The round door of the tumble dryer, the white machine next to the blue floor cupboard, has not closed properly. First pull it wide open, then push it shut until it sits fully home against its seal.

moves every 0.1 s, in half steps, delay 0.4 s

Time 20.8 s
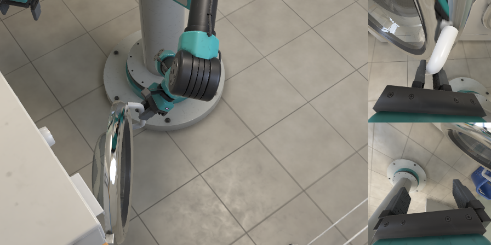C561 R376806514500600500402500520094 L473865456429564469461502592019

L600502450504512498500
L597502444504512498500
L593502440504514498500
L589502437504514498500
L580502437504512500500
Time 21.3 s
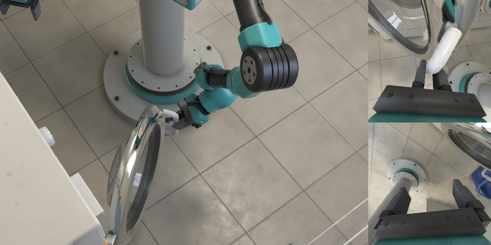C561 R376806514500600500402500520094 L500865446426564480475501597019

L572502439504510498500
L565500439504510498500
L562500438504510498500
L559500437504510498500
L558500433504510498500
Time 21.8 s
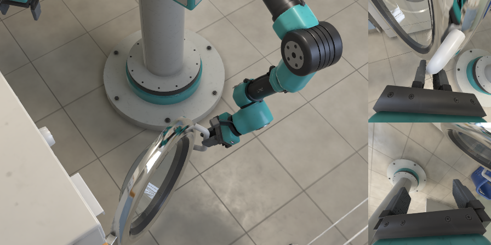C561 R376806514500600500402500520094 L523865431424564490489501599019

L557500427504512498500
L552500427504512498500
L549502429504510498500
L542502430504508498500
L536502436504508498500
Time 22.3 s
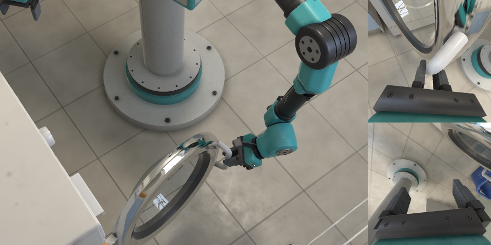C561 R376806514500600500402500520094 L539865413423564499500501600019

L531502439504508498500
L528502442504508498500
L526502446503508496500
L521502450504506495500
L517502455505504497500
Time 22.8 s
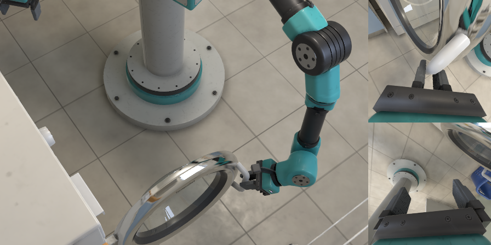C561 R376806514500600500402500520094 L550865394423563507511502599019

L513502461504504498500
L511502469503504496500
L508502477
L505502484
L503502489504500498500
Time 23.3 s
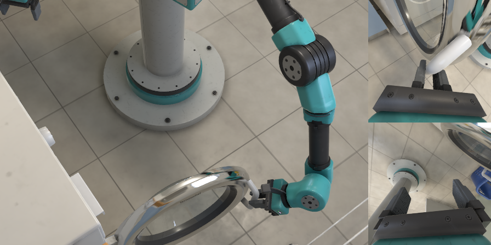C561 R376806514500600500402500520094 L555865381424563513518502598019

L502502495
hold
hold
hold
L499502507
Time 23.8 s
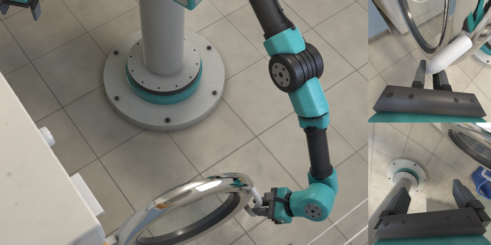C561 R376806514500600500402500520094 L557865376424564514520502598019

L497502515504498498500
L492502524504496498500
L490502532504496498500
L487502541504496498500
L486502546504494500500
L481502550505494502500
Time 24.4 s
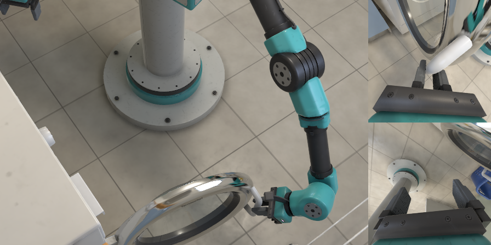C561 R376806514500600500402500520094 L556865378424564513519502598019

L477502555505494502500
L472502562504492500500
L467502565504490500500
L461502568504490503500
L458502570504490503500
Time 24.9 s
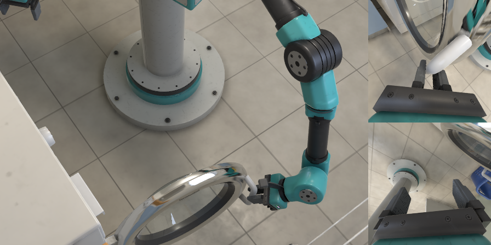C561 R376806514500600500402500520094 L553865389424565508512502599019

L451502574505490502500
L445502576505490502500
L442502574503488501500
L439502568503488501500
L435502566503490501500
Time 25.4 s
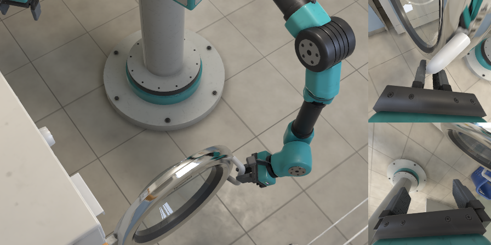C561 R376806514500600500402500520094 L544865407424565500502502600019

L435502561503490501500
L430502560503490501500
L426502557504490503500
L419502556503486501500
L413504557503486501500
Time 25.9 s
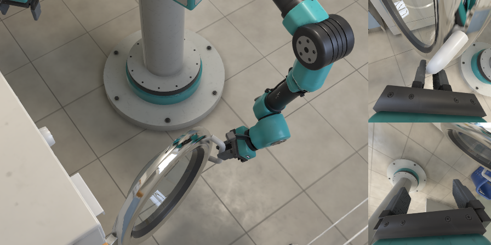C561 R376806514500600500402500520094 L528865426424565491490502599019

L405504555503486501500
L400504550503486501500
L397504545503486501500
L395504542504486503500
L392504535504486503500
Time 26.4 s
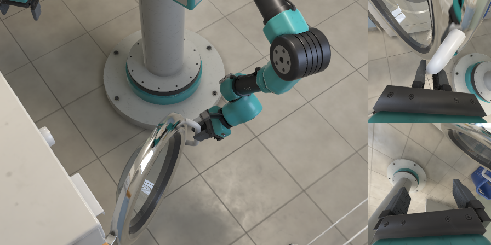C561 R376806514500600500402500520094 L508865442426564482477502597019

L390504531504486503500
L389504525504486503500
L388504519504486503500
L388504514504486503500
L387504508502486504500
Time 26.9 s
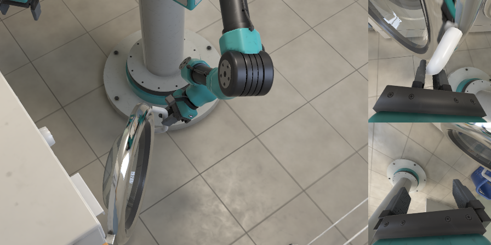C561 R376806514500600500402500520094 L480865454430565471463502593019

L386504503502486504500
L385504497504486503500
L389504491504486503500
L389504486502484504500
L390502479502484504500
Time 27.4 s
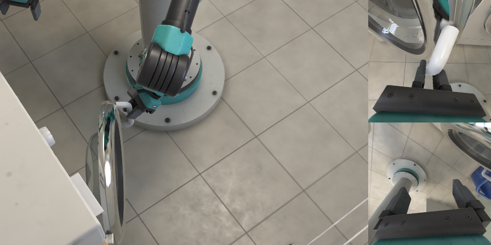C561 R376806514500600500402500520094 L451865458435565461450502586019

L392502475502482504500
L405500473502480504500
L419500475502482504500
L436500477502486504500
L453498484502488504500
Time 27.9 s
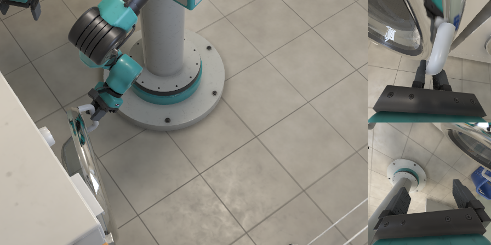C561 R376806514500600500402500520094 L421866454442565451437502578019

L465498489502490504500
L473498492502494504500
L478498493502496504500
L481498494502496504500
L484498495
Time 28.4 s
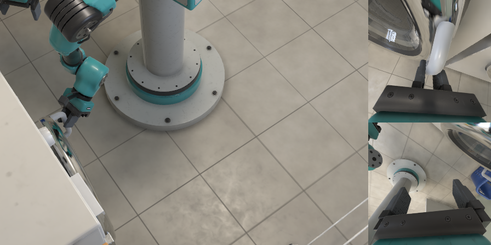C561 R376806514500600500402500520094 L403866448451565442425502566019

L487498498500498504500
hold
L490498498502500504500
hold
R500500500
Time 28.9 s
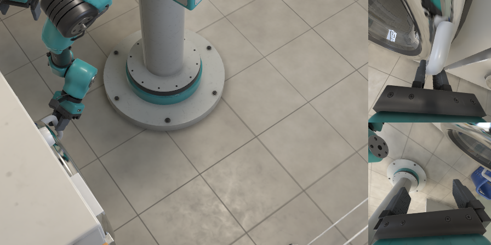C561 R376806514500600500402500520094 L398866445453565440422502563019

L490498498502502504511
L491498500
L499500503501500502520
L504500503501500502500
R500500500
hold
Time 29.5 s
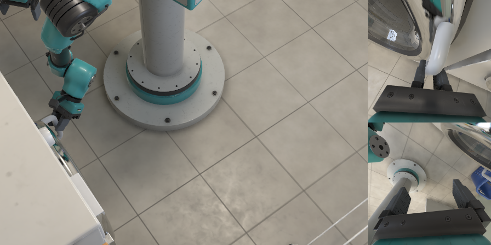C561 R376806514500600500402500520094 L397866445453564440422502562029

L501498502500500500510
L510488511
L520474526500500500512
L533458541
L541448553500500500511
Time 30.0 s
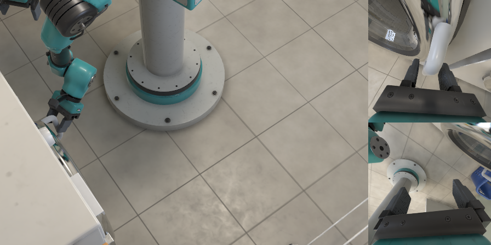C561 R376806514500600500402500520094 L397866446453564440422500562049

L549446558
L550448557500500500511
L545456551
L536464542500500500511
L527476529
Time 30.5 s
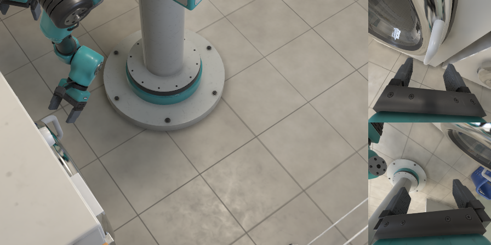C561 R376806514500600500402500520094 L406856456453565440422500562074

L517484520
L510492511
hold
hold
hold
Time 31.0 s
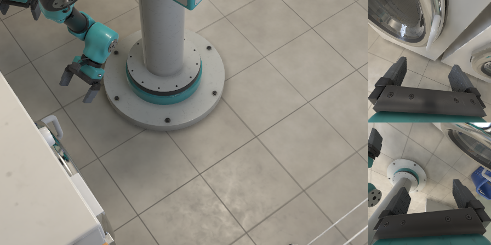C561 R376806514500600500402500520094 L416846467453565440422500562094

hold
hold
hold
hold
hold
